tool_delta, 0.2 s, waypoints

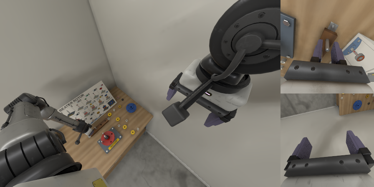R 126 218 110, 0 100 0, -74 0 67, 94. L -445 901 189, 0 100 0, -89 0 45, 26. Base. Camera 960, 0 83 55, 100 0 0

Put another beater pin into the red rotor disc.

L500500500500500500481 B500500500
